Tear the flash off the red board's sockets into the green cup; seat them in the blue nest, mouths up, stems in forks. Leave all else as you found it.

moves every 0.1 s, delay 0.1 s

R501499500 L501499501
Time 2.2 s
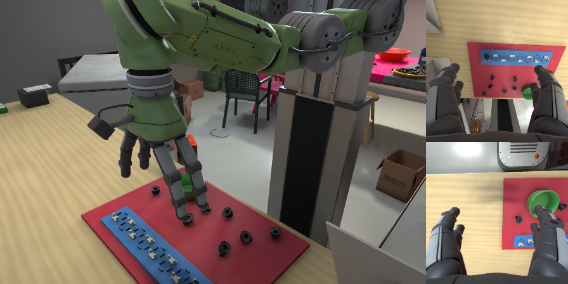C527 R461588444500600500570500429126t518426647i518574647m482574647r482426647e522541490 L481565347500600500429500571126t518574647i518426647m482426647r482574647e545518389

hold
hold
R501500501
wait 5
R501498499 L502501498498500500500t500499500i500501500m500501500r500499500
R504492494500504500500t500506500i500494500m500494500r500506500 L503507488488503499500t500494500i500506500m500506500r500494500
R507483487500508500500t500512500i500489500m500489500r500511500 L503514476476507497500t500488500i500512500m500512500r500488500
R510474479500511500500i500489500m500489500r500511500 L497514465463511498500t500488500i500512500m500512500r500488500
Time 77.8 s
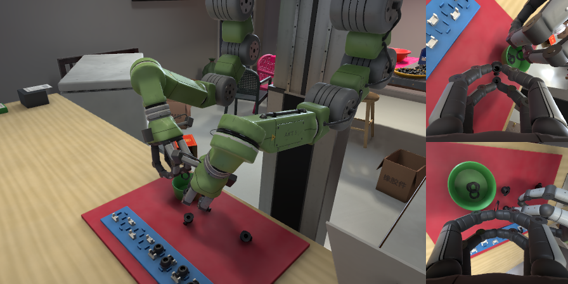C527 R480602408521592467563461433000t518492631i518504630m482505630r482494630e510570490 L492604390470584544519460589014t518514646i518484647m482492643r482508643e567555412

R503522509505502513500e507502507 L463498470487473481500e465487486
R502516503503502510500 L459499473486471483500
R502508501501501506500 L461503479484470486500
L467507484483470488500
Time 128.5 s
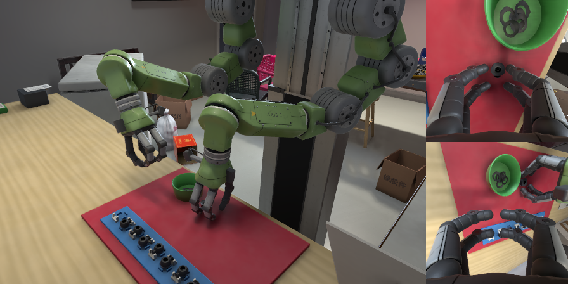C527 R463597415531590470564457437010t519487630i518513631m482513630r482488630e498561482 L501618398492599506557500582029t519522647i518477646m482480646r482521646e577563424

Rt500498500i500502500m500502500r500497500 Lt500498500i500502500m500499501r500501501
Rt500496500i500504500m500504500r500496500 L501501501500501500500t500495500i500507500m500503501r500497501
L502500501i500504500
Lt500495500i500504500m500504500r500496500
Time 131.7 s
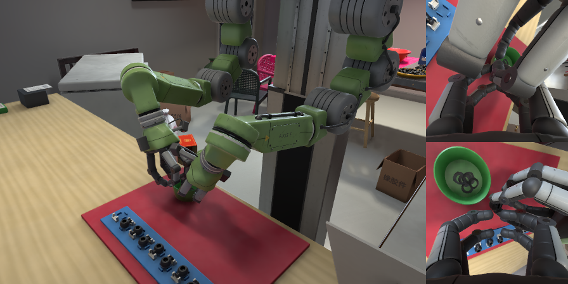C527 R479602399531590470564457437008t519488630i518512631m482512630r482488630e502564479 L489605402467578553535459584015t519515647i518483646m482493643r482505643e571561416

R503501500t500503500i500495500m500495500r500505500 Li499514495
R503501500t500503500i500495500m500495500r500505500 Li499514495
R502501500t500504500i500495500m500495500r500505500 Lt500491496i499514495r500497499
Rt500504500m500496500 Li499514495m500503499r500498499
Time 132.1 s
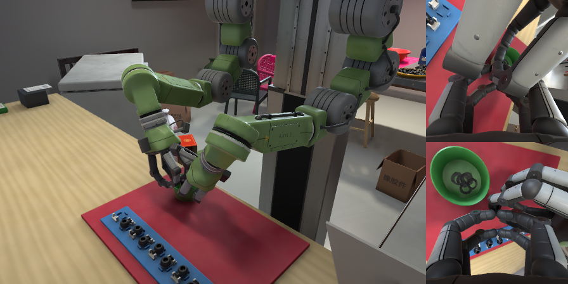C527 R480602399531590470564457437000t519492630i518507631m482507631r482493631e503564479 L489605402467578553535459584016t519515647i518483647m482493643r482506643e571561416

Rt500500499i500498499m500498499r500502499
Rt500502498i500495496m500495496r500505496
Rt500504497i500492495m500492495r500508495 Lt500490496i499516494m500504498r500496498
R502499500m500491495r500509495
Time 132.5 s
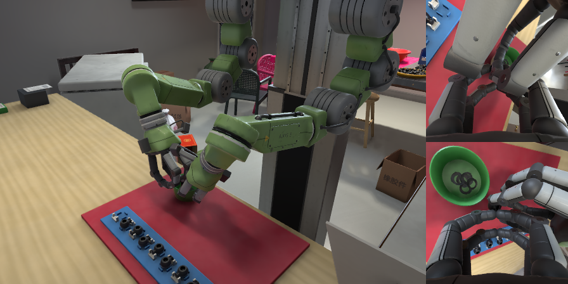C527 R480602399531590470564457437000t519493630i518506630m482506630r482494630e503564479 L489605402467578553535458584016t518515647i518483647m482493643r482506643e571561416

R504498498t500505498i500491496 Li499516494m500505498
R506496497499500499500i500490495m500490495r500509495 Lt500489496i499516494r500495498
R506494496499501498500t500506497i500490494m500490494r500510494 Li499517493
R504492496496502495500t500507496i500489493m500489494r500511494 Li499517493m500505498
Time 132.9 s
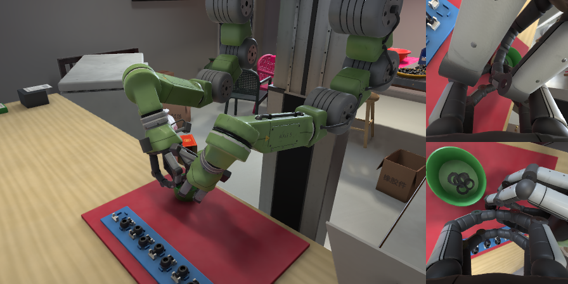C527 R482601398533590469563455437000t519493631i518504631m482506630r482494630e503564479 L489605402467578553535458584016t518515647i518483647m482493643r482506643e571561416

R500490496494503492500t500508495m500488493r500512493 Li499516494
R493489499495503493500i500488492m500487492r500513492
R488490502 L500499500499501501500t500490496i499515494m500503498r500497498
R492496510501501503500t500509494i500487491m500486491r500514491 L501499494494508503500i499514494
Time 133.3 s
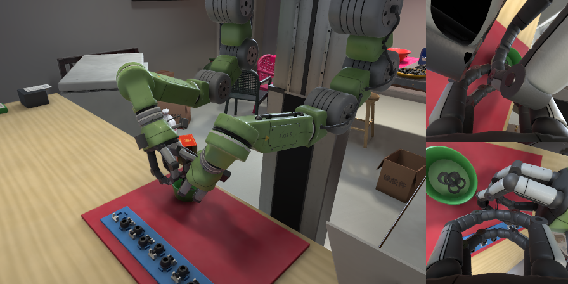C527 R480597397539584463557446438000t519493631i518505631m482506631r482495631e501564479 L489605402467578553536459584015t518515647i518483646m482493643r482506643e571561416

R499502517503501508500t500510493i500486490m500485490r500515490 L501499487488517506500i499514495m500503499r500497499
R506510526504502511500i500485489m500484489r500516489 L493498482483527509500i499516494m500504499r500496499
R509516531505503514500t500511493i500484489m500483489r500517489 L482497479479535510500t500489495i499517493m500506498r500495498
R508522528505503515500t500511492i500483488m500483488r500517488 L472495479478539510500i499517493
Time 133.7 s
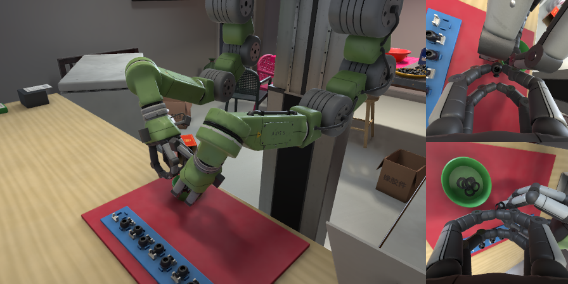C527 R480601406524591467562459433000t519493631i518505631m482506631r482495630e508566487 L486604394475586545568483571015t518515647i518483646m482493643r482506643e564560412

R505526520505502515500t500512492m500482488r500518488 L465495481479540509500t500489496i499516494m500505498
R503524511505502513500i500482487m500481487r500519487 L461495484481541507500i499516494m500504498r500496498
R502518504504502511500t500513491i500481486m500481487r500519487 L460494487482542506500i499517494m500505498r500495498
R502510501t500513490i500480485m500480486r500520486 L460494489484543505500i498516494m500504498
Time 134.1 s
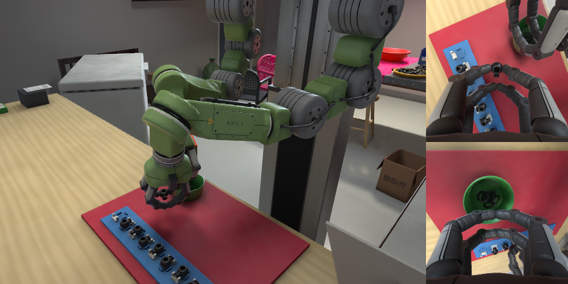C527 R481610412505596472566476429000t519493631i518505631m482505630r482495630e514569495 L471603387488594531598505520015t518515647i518483646m482493643r482506643e544556405

R502503500501500502500t500514490m500479485r500520485 L461494491485543503500t500490496i498515494r500496498
Ri500479484r500521485e498509498 L463494494486543501500i498514494m500503498r500497498e453486496
Rt500515489i500478483m500478484r500521484e499509498 L467495496488543500500t500491496i498514495m500502499r500498499
Ri500478482m500477483r500522483 L474497498491538499500i498513495
